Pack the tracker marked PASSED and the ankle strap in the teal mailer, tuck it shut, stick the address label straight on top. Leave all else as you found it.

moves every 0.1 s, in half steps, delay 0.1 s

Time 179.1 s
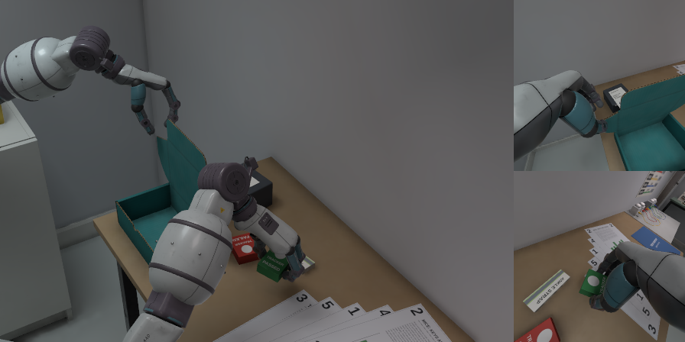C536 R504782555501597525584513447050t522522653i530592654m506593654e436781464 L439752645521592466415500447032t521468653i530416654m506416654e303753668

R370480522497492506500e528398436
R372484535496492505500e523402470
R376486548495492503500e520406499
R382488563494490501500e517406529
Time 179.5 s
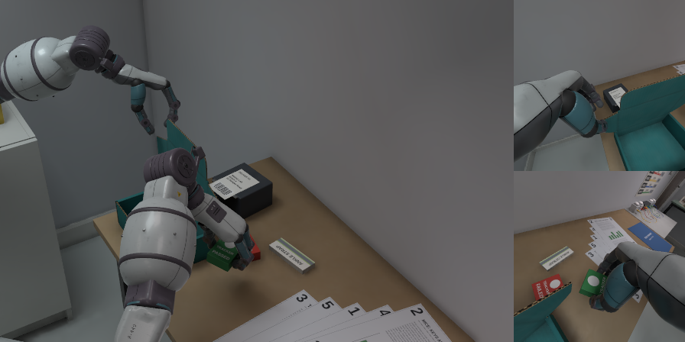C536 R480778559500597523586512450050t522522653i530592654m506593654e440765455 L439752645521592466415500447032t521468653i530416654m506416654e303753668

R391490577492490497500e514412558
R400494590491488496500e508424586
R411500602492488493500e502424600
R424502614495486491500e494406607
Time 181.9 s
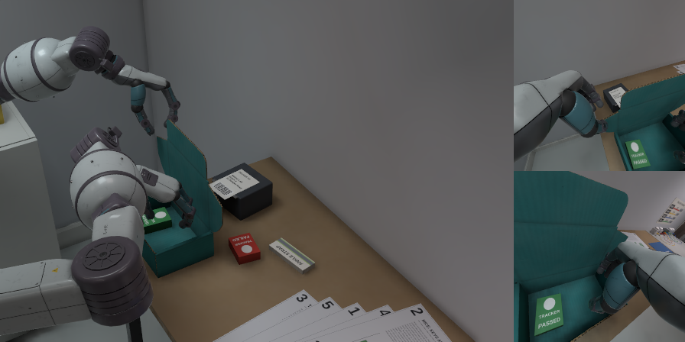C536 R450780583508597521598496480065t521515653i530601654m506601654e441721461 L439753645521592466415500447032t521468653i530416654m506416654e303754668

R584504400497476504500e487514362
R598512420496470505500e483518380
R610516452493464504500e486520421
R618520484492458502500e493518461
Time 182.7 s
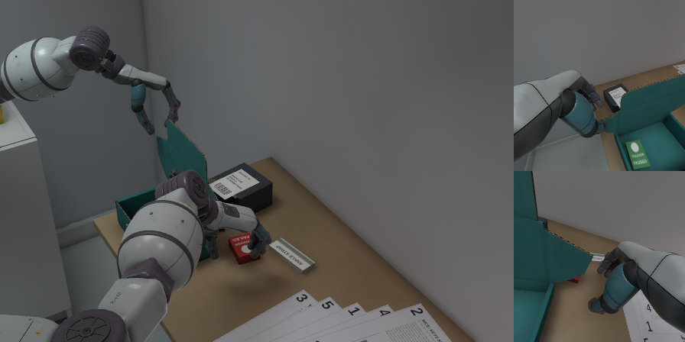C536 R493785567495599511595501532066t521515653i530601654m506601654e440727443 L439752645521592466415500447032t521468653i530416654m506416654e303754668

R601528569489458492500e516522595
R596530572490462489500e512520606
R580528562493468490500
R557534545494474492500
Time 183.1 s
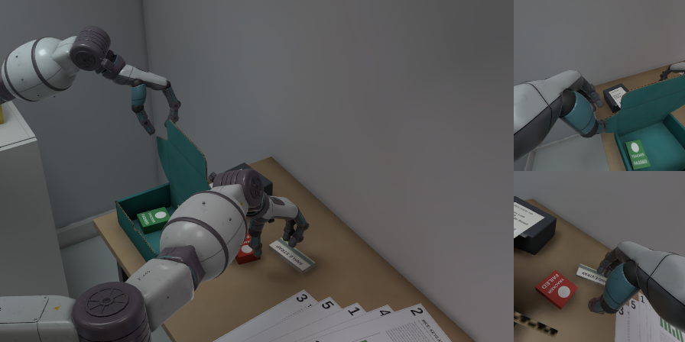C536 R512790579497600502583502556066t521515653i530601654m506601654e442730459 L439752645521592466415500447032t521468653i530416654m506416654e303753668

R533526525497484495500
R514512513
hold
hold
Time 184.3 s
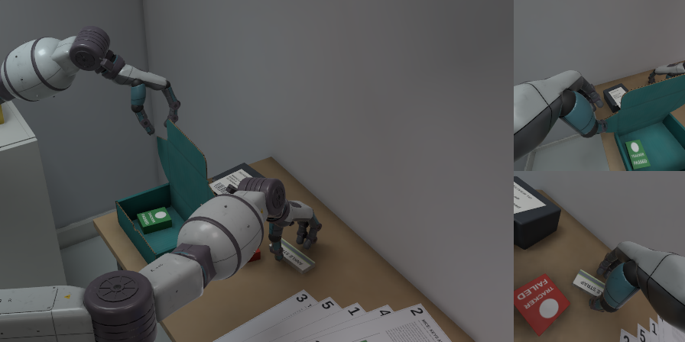C536 R520802586500600499575501566057t521520653i530597654m506598655e443738471 L439753645521592466415500447032t521468653i530416654m506416654e303754668

R499512498t500505499i500496499m500497499
Rt500499500i500501500m500499500
R500504500i500501500
hold
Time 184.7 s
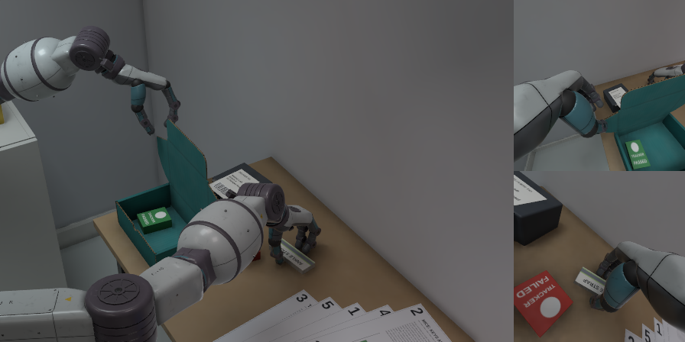C536 R520804586500600499575500566052t521522653i530594654m506595654e443739471 L439752645521592466415500447032t521468653i530416654m506416654e303754668

Rt500501500i500500501m500499500
Rt500505500i500496500m500495500
Rt500508500i500493500m500492500
Rt500510500i500490500m500490500
Rt500499500i500499500m499500500
Rt500504499i500498499m500499499
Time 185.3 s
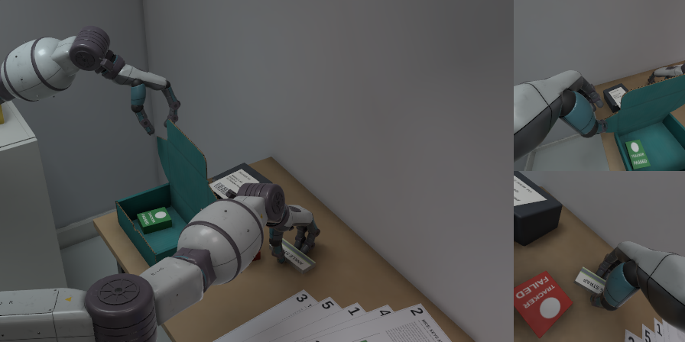C536 R520804586501600499575500566040t521528653i530589654m506588655e443739471 L439753645521592466415500447032t521468653i530416654m506416654e303754668

Rt501511498i500494499m500498499
Rt501515497i500491498m501495498
R500498500e499488503
R500478500t501513497i500489498m500493498
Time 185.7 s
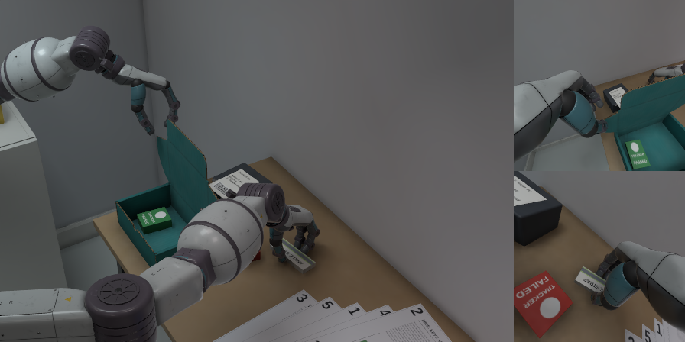C536 R520804586500600499575500566037t522530653i530588654m506588654e443738471 L439753645521592466415500447032t521468653i530416654m506416654e303754668

R499454498m500494499
R491448487501498497500
R480452470504494498500t501514497
R460464444505492497500
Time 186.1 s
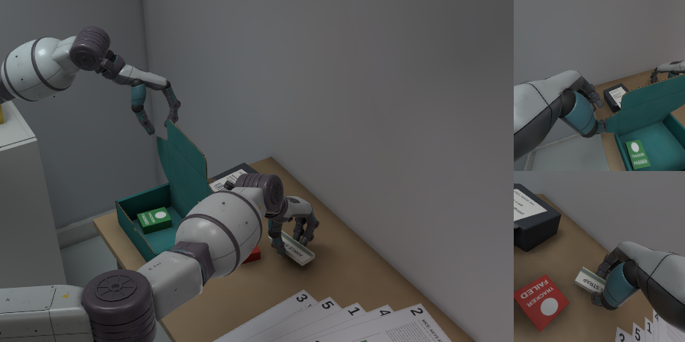C536 R518794583502600500573499568037t522530653i530587654m506587654e443734465 L439753646521592466415500447032t521468653i530416654m506416654e303753668

R442468422509492495500e491484374
R423470412511490494500e483488358
R412472413509486495500e474492363
R404472419507484496500e468498373
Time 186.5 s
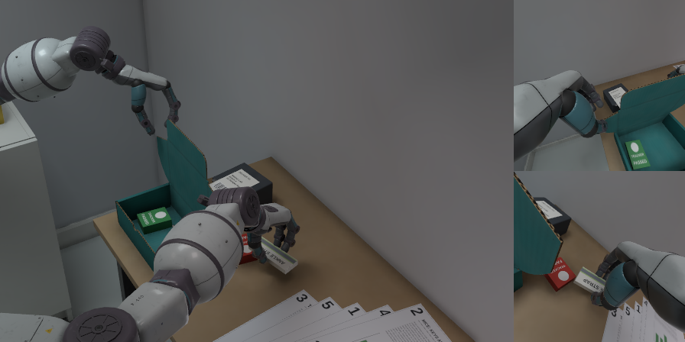C536 R505789568506600506569491572037t522530653i530587654m506587654e441732444 L439753645521592466415500447032t521468653i530416654m506416654e303754668

R399470431505482497500e464496388
R392476443501478497500e466498407
R389472463501474497500e469494426
R386478489498472501500e481492458
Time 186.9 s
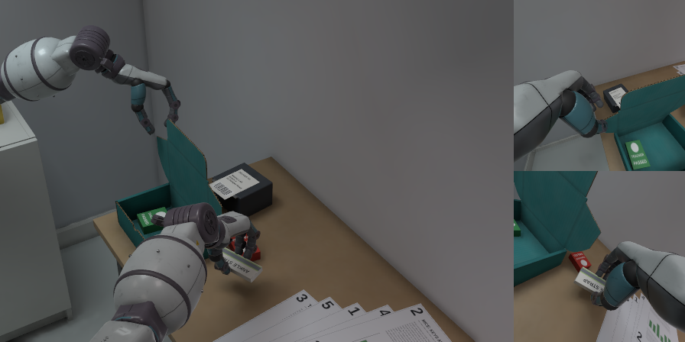C536 R480782554510599511555485582037t522530653i530587654m506587654e432731416 L439752645521592466415500447032t521468653i530416654m506416654e303754668

R391480516496472502500
R402484551492470502500
R414494578488470504500e528480567
R432500603489474506500e537480602
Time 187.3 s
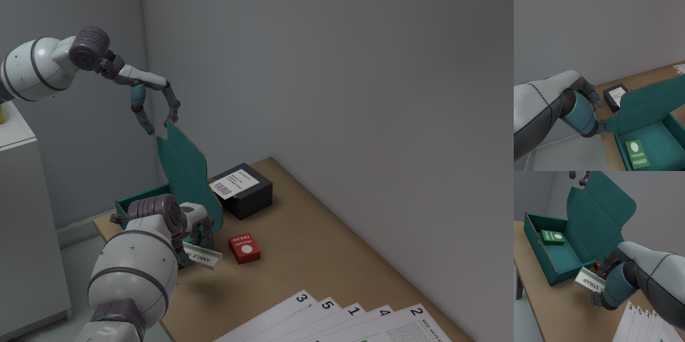C536 R461779560509599509539488591037t522530653i530587654m506587654e432729416 L439752645521592466415500447032t521468653i530416654m506416654e303754668

R446506613490478507500e537484620
R457510617490482507500e533490625
R466512608490486507500e525490622
R472510584493488504500e515492594
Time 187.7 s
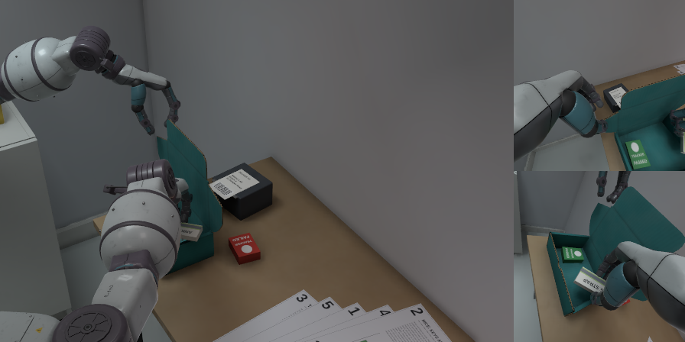C536 R450780583503600502525498597037t522530653i530587654m506587654e439726440 L439753645521592466415500447032t521468653i530416654m506416654e303754668

R478504557496492502500
R487500527
hold
hold
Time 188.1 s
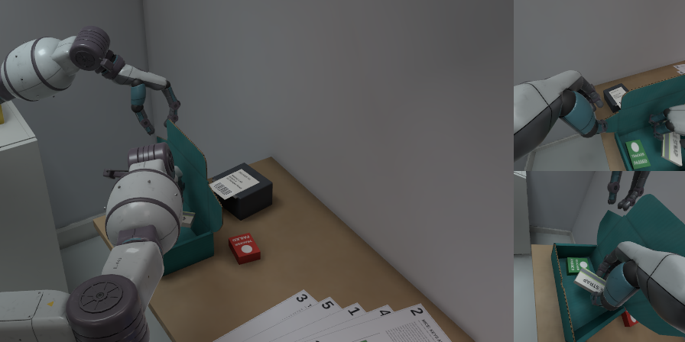C536 R446782594501600498520501598037t522530653i530587654m506587654e441725455 L439753645521592466415500447032t521468653i530416654m506416654e303753668

hold
hold
hold
hold
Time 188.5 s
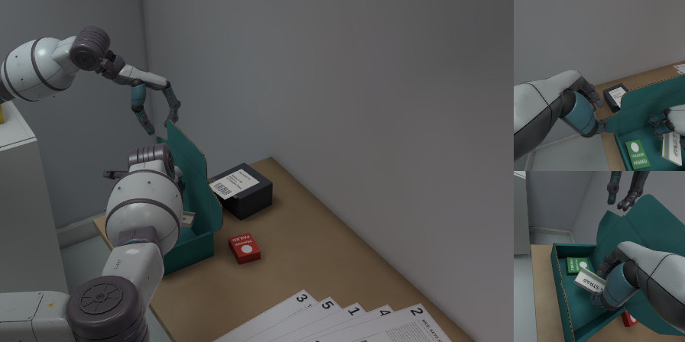C536 R446781594501600499520501598037t522530653i530587654m506587654e441725455 L439753645521592466415500447032t521468653i530416654m506416654e303754668

R499498498
R499498498500498500500
hold
hold
R500526500
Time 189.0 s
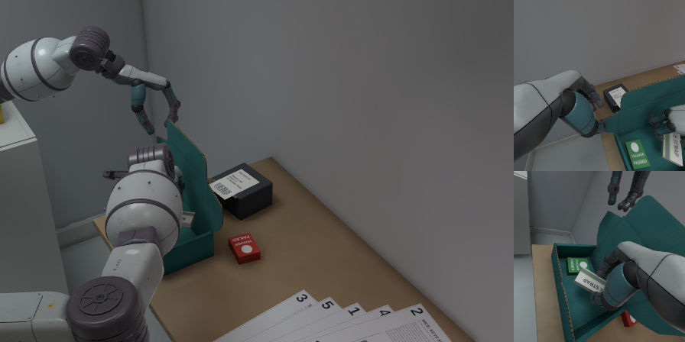C536 R446781593501600499520501598037t522530653i530587654m506587654e441725454 L439753645521592466415500447032t521468653i530416654m506416654e303754668

R497552499
R499568498e504530498
R500566500e503524501
R499560498500498500500e502522499
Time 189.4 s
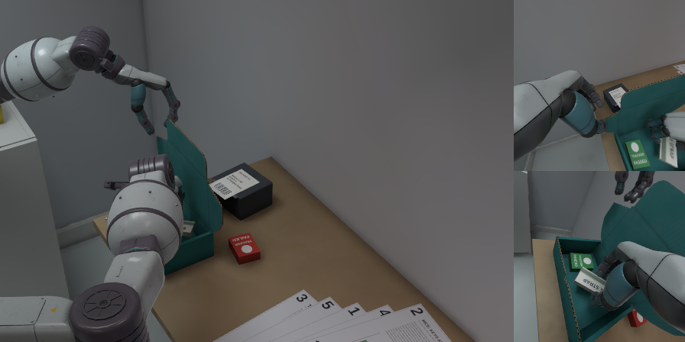C536 R446790593501600499520501598037t522530653i530587654m506587654e442729455 L439753645521592466415500447032t521468653i530416654m506416654e303754668

R498550501
R499540498
R500530500
R500518500
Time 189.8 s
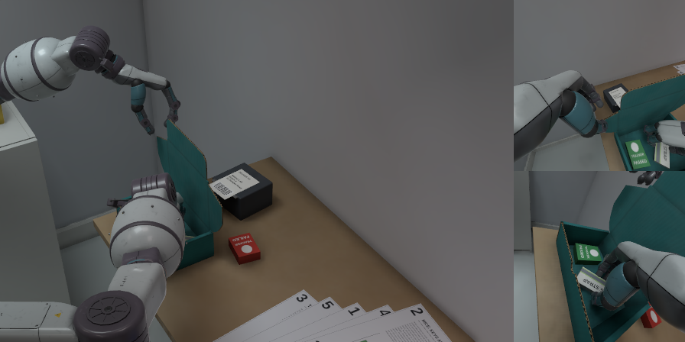C536 R446801593501600499519501598037t522530653i530587654m506587654e442734455 L439753645521592466415500447032t521468653i530416654m506416654e303754668

hold
hold
Rt501507499i500495499m500498499
Rt500499500i500499500m500499500
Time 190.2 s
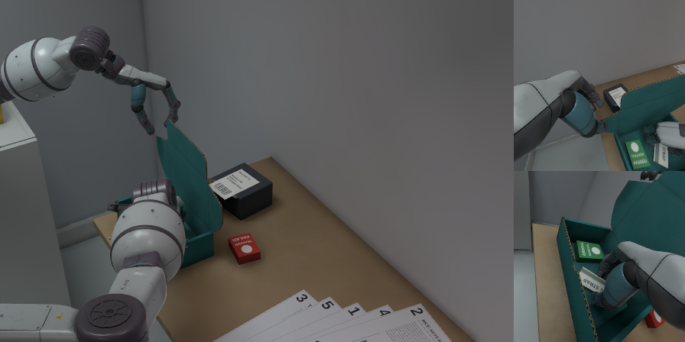C536 R446803593501600499519500598037t522530653i530587654m506587654e442735455 L439753645521592466415500447032t521468653i530416654m506416654e303754668

Ri500501500m500501500
hold
Rt500501500i500502500m500502500
Rt500499500i500502500
Rt500497500i500505500m500504500
Rt500496500i500506500
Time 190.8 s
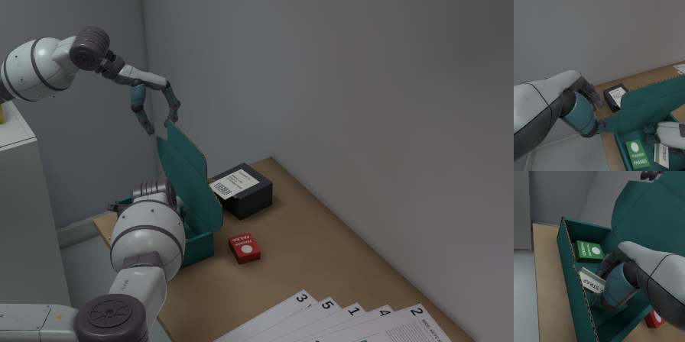C536 R446803593501600499519500598041t521527653i530588654m506589654e442735455 L439753645521592466415500447032t521468653i530416654m506416654e303754668

hold
Rt501497500i500504501
R500486500
R500458500t500499500
